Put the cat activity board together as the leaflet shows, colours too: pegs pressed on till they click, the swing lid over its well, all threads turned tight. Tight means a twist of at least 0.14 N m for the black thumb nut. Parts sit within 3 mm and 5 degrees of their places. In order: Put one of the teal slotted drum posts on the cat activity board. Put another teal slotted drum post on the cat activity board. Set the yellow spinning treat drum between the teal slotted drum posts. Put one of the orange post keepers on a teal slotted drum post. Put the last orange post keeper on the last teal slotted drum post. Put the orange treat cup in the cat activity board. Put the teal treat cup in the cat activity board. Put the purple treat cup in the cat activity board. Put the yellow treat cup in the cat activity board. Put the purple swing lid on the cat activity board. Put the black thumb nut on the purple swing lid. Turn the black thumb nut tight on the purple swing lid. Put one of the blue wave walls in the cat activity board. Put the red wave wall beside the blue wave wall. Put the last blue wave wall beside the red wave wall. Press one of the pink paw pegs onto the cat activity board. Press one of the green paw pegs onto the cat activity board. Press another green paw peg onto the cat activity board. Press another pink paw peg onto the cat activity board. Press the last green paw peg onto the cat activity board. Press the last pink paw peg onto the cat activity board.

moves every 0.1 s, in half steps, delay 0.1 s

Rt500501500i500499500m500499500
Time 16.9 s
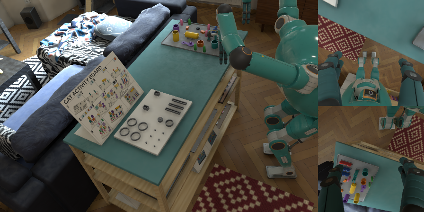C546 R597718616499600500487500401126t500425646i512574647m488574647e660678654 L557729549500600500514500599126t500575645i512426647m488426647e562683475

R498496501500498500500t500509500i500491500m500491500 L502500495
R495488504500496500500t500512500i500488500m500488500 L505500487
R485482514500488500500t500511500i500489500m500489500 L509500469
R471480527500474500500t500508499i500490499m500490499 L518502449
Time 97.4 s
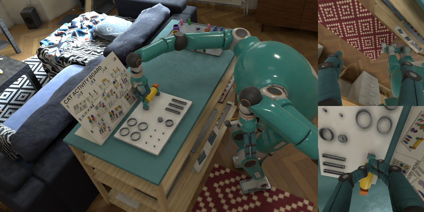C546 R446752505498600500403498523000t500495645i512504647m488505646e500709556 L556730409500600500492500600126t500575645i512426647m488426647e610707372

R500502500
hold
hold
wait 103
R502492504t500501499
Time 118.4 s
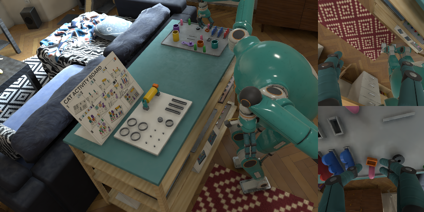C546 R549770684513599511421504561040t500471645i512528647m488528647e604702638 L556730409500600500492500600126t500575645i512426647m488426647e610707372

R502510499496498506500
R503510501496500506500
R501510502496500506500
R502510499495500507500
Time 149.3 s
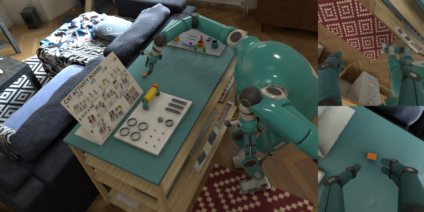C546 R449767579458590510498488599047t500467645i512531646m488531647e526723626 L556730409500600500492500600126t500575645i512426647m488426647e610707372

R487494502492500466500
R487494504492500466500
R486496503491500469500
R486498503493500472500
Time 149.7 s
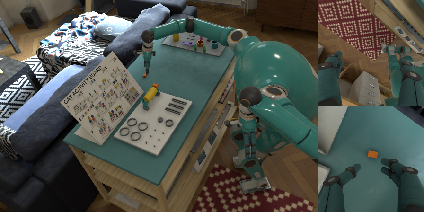C546 R446766579483598504496495600047t500467645i512531646m488531647e518723618 L556730409500600500492500600126t500575645i512426647m488426647e610707372

R488498503496500478500
R490498503497500484500
R494500501497500490500
R497500499499500494500
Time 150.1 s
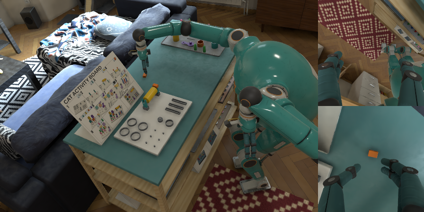C546 R444766580498600500496499600047t500467645i512531646m488531647e512723610 L556730409500600500492500600126t500575645i512426647m488426647e610707372

hold
hold
R498500501500500500500
hold
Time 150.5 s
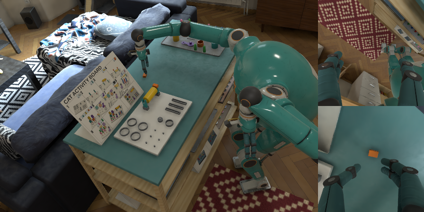C546 R444766579500600500496500600047t500467645i512531646m488531647e511723608 L556730409500600500492500600126t500575645i512426647m488426647e610707372

hold
hold
R496498502t500502500i500499500m500499500
R490498503t500504500i500497500m500497500
R482498504498498501500t500503500
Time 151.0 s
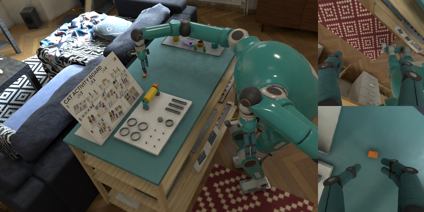C546 R444765580500600500496500600046t500468645i512531646m488531647e511723608 L556730409500600500492500600126t500575645i512426647m488426647e610707372

R478500506t500503500
R481500507t500507498i500495499m500494499
R487500504499500503500t500502500i500499500m500499500
Rt500505499i500496499m500496499
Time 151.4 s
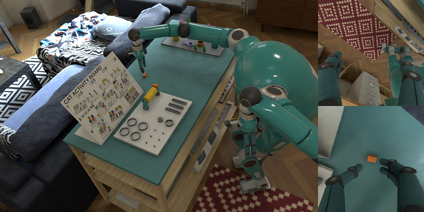C546 R439765581500600499495501600035t500474644i512526646m488526646e509723605 L556730409500600500492500600126t500575645i512426647m488426647e610707372

R498500501t500498501i500500501m500500501
hold
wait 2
R500506500
R497516499502500499500
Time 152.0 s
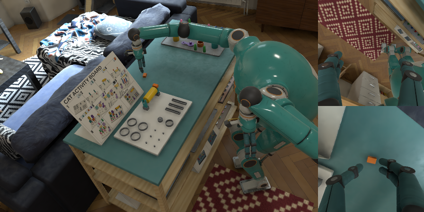C546 R439765581499600499495501600036t500473645i512526647m488526647e509723605 L556730409500600500492500600126t500575645i512426647m488426647e610707372

R497532499
R499544498
R500544500
R500540500
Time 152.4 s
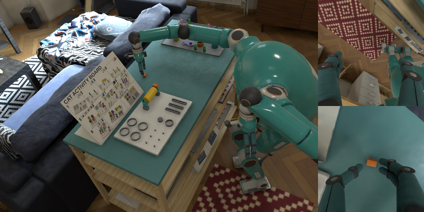C546 R439771581499600500495500600037t500473645i512526647m488526647e509726605 L556730409500600500492500600126t500575645i512426647m488426647e610707372

R500530500
R500518500
R500508500
R500504500
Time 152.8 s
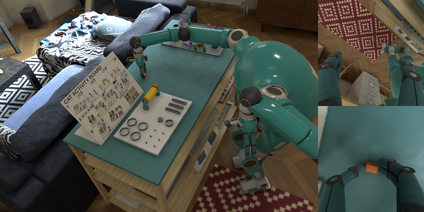C546 R439778581499600500495500600037t500473645i512526647m488526647e509729605 L556730409500600500492500600126t500575645i512426647m488426647e610707372

hold
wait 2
R502500499503498501500t500505500i500494500m500494500
R504500498505498502500
R504500500503498501500t500505500i500494500m500494500
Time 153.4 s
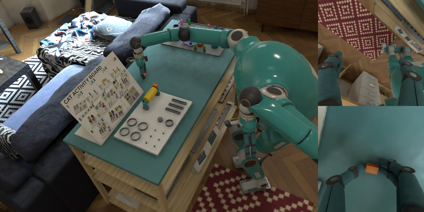C546 R439779581499600501494499600035t500473645i512525647m488525647e509729605 L556730409500600500492500600126t500575645i512426647m488426647e610707372

Rt500505500i500494500m500494500
R500500500t500505500i500494500m500494500
Rt500499500i500494500m500499500
Rt500499500i500494500m500499499
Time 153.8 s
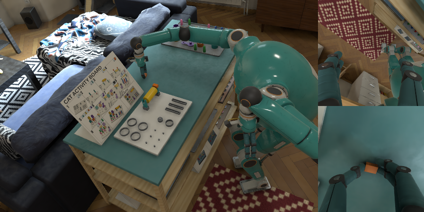C546 R439778581499600502493498600024t500479646i512518647m488520648e510729606 L556730409500600500492500600126t500575645i512426647m488426647e610707372

Ri500494500
R498492501497502499500i500494500
R496482500496502497500i500494500e497482495
R497466499i500494500e497476495
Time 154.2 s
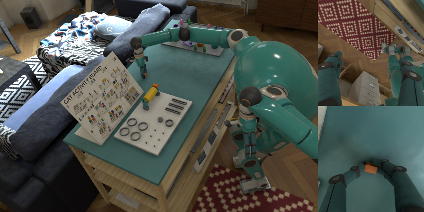C546 R439778581499600501494499600022t500477646i512511647m488520647e509729606 L556730409500600500492500600126t500575645i512426647m488426647e610707372

R499450498t500502499i500498499m500498499
R502428495498494501500t500507498i500497498m500495499
R506414486500488500500t500512496i500494496m500491497
R513408472500478500500t500514495i500492496m500489496
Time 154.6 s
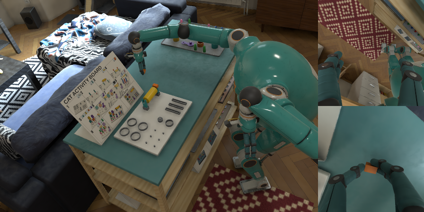C546 R439767580500600500492500600018t500478645i512506646m488520647e509723604 L556730409500600500492500600126t500575645i512426647m488426647e610707372

R518412456500466500500t500511496i500494497m500488496e494448483
R524428444502454499500t500511496m500486495e499444485 Le502502499
R528446438502448499500i500498499m500485495e498452483
R528468433500444500500e500462487
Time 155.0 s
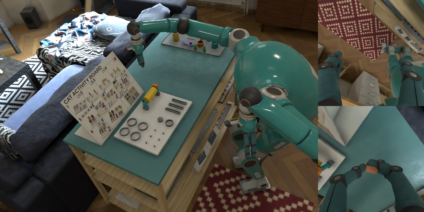C546 R443749571499600500469500595013t500481645i512502644m488521647e508713601 L556730409500600500492500600126t500575645i512426647m488426647e610707372

R527484431500446500500e501476488
R523496442500454500500
R518504456500464500500
R511512472499476498500
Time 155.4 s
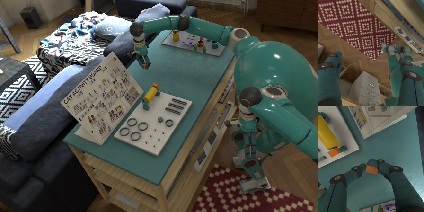C546 R448744557499600501435499576013t500481645i512502644m488520647e508707598 L556730409500600500492500600126t500575645i512426647m488426647e610707372

R506514486499488498500
R502510495
hold
hold
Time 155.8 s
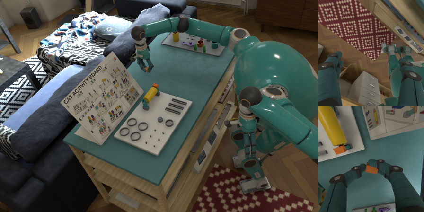C546 R450747553499600501427499568013t500481645i512502644m488520647e507709598 L556730409500600500492500600126t500575645i512426647m488426647e610707372

hold
B500501499
B502504497
B504509495
R499500498500498500500 B505514492
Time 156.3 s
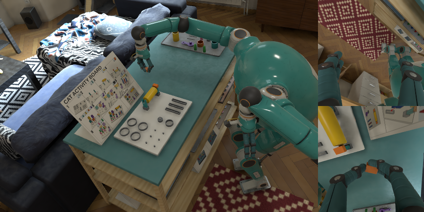C546 R450747554499600500427499569013t500481645i512502644m488520647e507709597 L555730408500600500493500600126t500575645i512426647m488426647e609707371

B507519489
R501500497 B509523486
B510527483
B511530481
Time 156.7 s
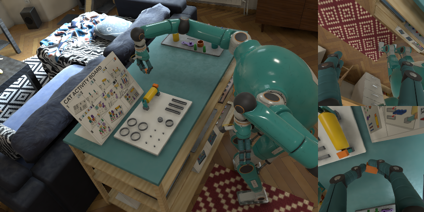C546 R449747550499600500429499571013t500481645i512502644m488520647e508709593 L549730401500600500496500600126t500575645i512426647m488426647e603707363

B512532480
B513534479
B514536478
B515537478
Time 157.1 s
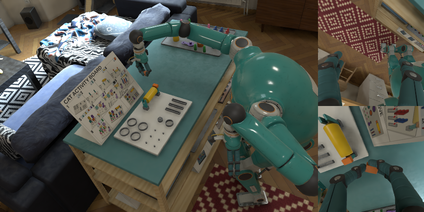C546 R448747545499600500434499575013t500481645i512502644m488520647e509709584 L538730391500600500503500600126t500575645i512426647m488426647e590707350

B515538477
Rt500510497i500499500m500484494 B514537477
B514536478
B513534479
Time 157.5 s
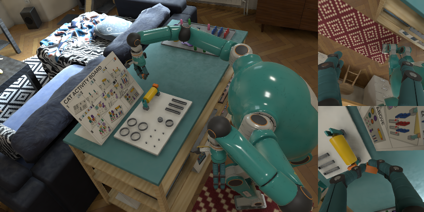C546 R445747539499600500439499579013t500481645i512502644m488520647e509709575 L524730379500600500509500600126t500575645i512426647m488426647e574707335

B512532480
B511529482
B510525485
B509521487
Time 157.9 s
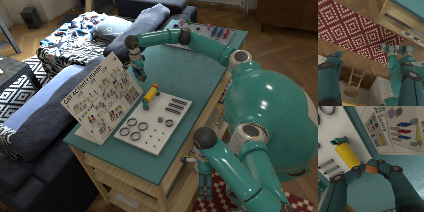C546 R443747535499600501444499583013t500481645i512502644m488520647e509709566 L513730370500600500515500599126t500575645i512426647m488426647e559707323

B507518489
B505514492
B503508495
B501503498
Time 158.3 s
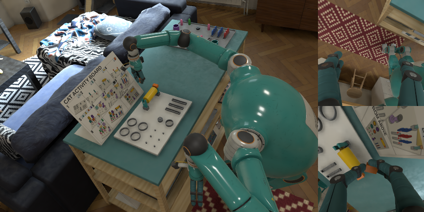C546 R441747532500600501446499584013t500481645i512502644m488520647e508709561 L507730366500600500518500598126t500575645i512426647m488426647e550707316

hold
hold
hold
hold
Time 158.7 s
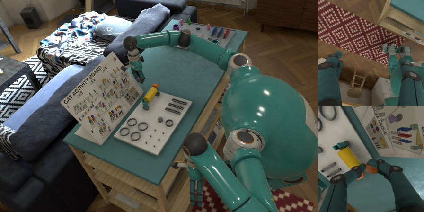C546 R442747533500600500446499584013t500481645i512502644m488520647e508709561 L507730366500600500518500598126t500575645i512426647m488426647e550707316

hold
hold
R500494496500498500500
R502488490500492500500
R503486479500484500500e502486495
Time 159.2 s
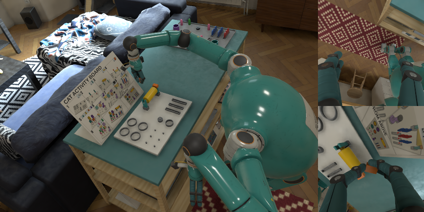C546 R442746532500600500445499584013t500481645i512502644m488520647e508709561 L506730366500600500518500598126t500575645i512426647m488426647e549707316

R504490467500474500500e497482490
R506496453500464500500e497486488
R510500442500454500500
R511502435500448500500
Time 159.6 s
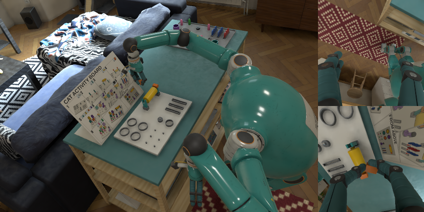C546 R443745524499600501428499569013t500481645i512502644m488520647e507705558 L506730366500600500518500598126t500575645i512426647m488426647e550707316

R509502431498446501500
R508510434498450501500
R508516443500456500500
R505526460500468500500
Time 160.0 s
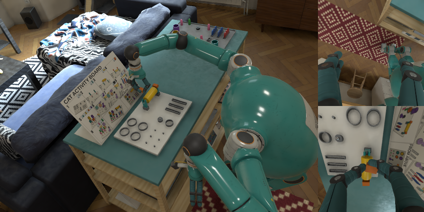C546 R445746510498600500407499537013t500481645i512502644m488520647e504706554 L506730366500600500518500598126t500575645i512426647m488426647e549707316

R505532473500478500500
R503528488
R500520496498496501500
R500512500
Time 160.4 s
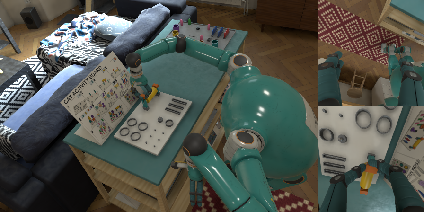C546 R446752504498600500403498524013t500481645i512502644m488520647e502709552 L506730366500600500518500598126t500575645i512426647m488426647e549707316

hold
hold
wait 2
R498502501502500499500
R498506501502498499500
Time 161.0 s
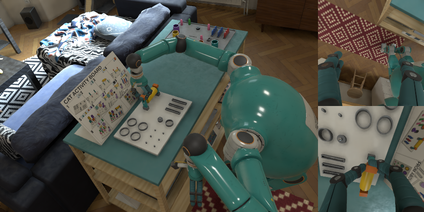C546 R446753505498600500403498524013t500481645i512502644m488520647e502710553 L506730366500600500518500598126t500575645i512426647m488426647e549707316

R500510500500494500500
R503512501501494502500
R501510502501496502500
R500510500
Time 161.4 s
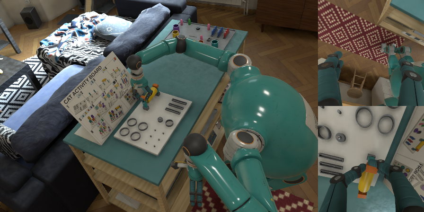C546 R446755505498600500402498520013t500481645i512502644m488520647e502711553 L506730366500600500518500598126t500575645i512426647m488426647e549707316

R500512500
R500512500
R498512501
R500512500
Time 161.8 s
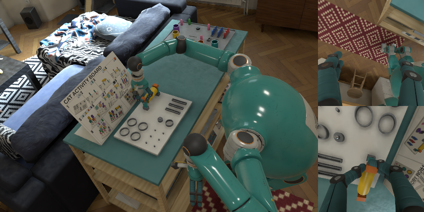C546 R446757505498600500402498520013t500481645i512502644m488520647e502713553 L506730366500600500518500598126t500575645i512426647m488426647e549707316

R500508500
hold
R500500500
hold
hold
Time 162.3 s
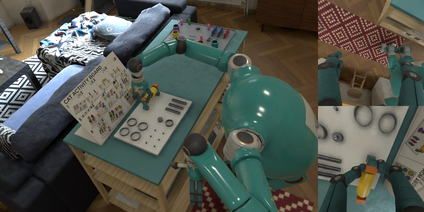C546 R446759505498600500402498520013t500481645i512502644m488520647e502713554 L506730366500600500518500598126t500575645i512426647m488426647e549707316

Rt500505499m500492498
Rt500501500i500499500m500499500
Rt500499500i500502500m500502500
Rt500497500i500503500m500503500
Rt500496500i500505500m500503500
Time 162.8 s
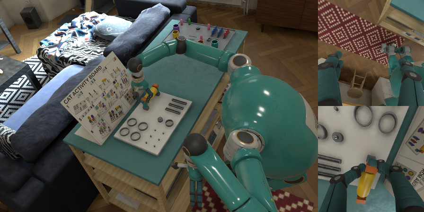C546 R446759505498600500402498520017t500479645i512503644m488522647e502713554 L506730366500600500518500598126t500575645i512426647m488426647e549707316

Rt500492500i500515501m500507500
R500492500t500485500i500524502m500514500e499486498
R500482500t500489500i500525502m500511500e498484496
R502470504i500519502m500506500e501484497
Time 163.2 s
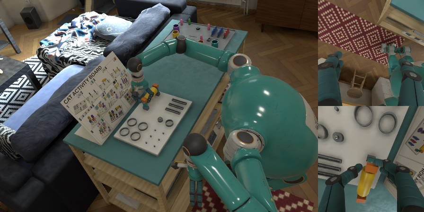C546 R446757505498600500402498520045t500466646i512523646m488533647e502711553 L506730366500600500518500598126t500575645i512426647m488426647e549707316

R507464510500502500500
R518466529500506500500i500505500
R533476549500508500500
R546488571499512498500
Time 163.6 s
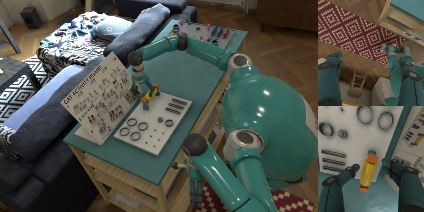C546 R448750509498600500403498523052t500465646i512533647m488534647e504709555 L506730366500600500518500598126t500575645i512426647m488426647e549707316

R555496587499516498500
R561500595500516500500
R564500600502516499500e585492570
R565500602501518497500e590490563
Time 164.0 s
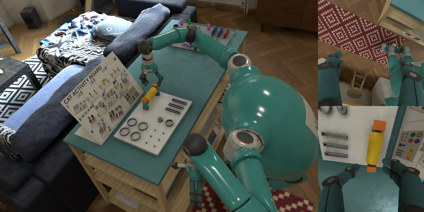C546 R460750528497600500406497533052t500465646i512534646m488534647e517709570 L506730366500600500518500598126t500575645i512426647m488426647e549707316

R567500601499518498500e597494558
R566502599499518498500e600494550
R564500600500518500500e599488539
R564500600499518498500
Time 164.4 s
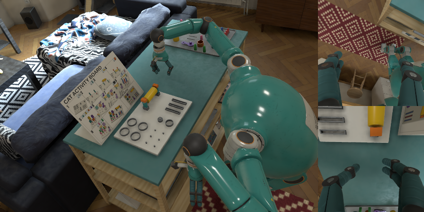C546 R475750550498600500411498546052t500465646i512534646m488534647e538707583 L506730366500600500518500598126t500575645i512426647m488426647e550707316

R565500602499518498500
R565500602500518500500
R566500599500518500500
R566500599500518500500
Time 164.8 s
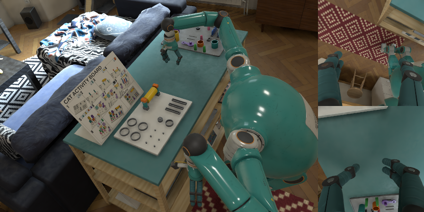C546 R489750572498600500418498557052t500465646i512534646m488534647e559704588 L506730366500600500518500598126t500575645i512426647m488426647e550707316

R564500600500518500500
R565500602499518498500
R565500602499518498500e556494493
R564500600502518499500
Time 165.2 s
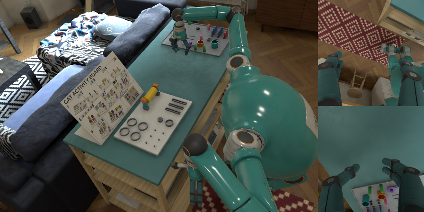C546 R503750594499600500427499568052t500465646i512534646m488534647e576700587 L506730366500600500518500598126t500575645i512426647m488426647e550707316

R564500600502518499500
R565502602500518500500
R564504600500518500500
R564508600502518499500
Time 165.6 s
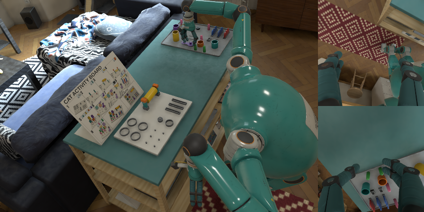C546 R517750616499600500437499577052t500465646i512534646m488534647e585699585 L506730366500600500518500598126t500575645i512426647m488426647e550707316

R563516598502518499500
R556528588501516502500
R547538575500514500500
R533546555502510499500
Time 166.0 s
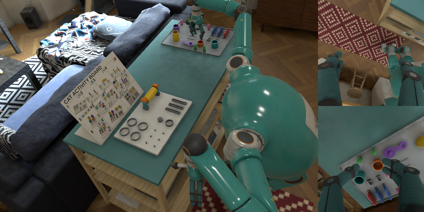C546 R532755638499600499448500585052t500465646i512534646m488534647e585699585 L506730366500600500518500598126t500575645i512426647m488426647e550707316

R521550534502506499500
R511538517
R503524505
R500512500
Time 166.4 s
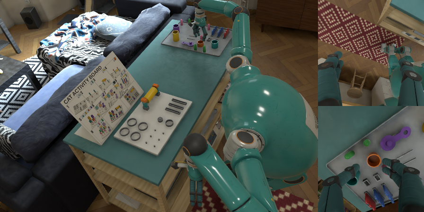C546 R535763643499600500450500587052t500465646i512534646m488534647e584700586 L506730366500600500518500598126t500575645i512426647m488426647e550707316

hold
hold
R500500500
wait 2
R500504504
R500510509502502499500
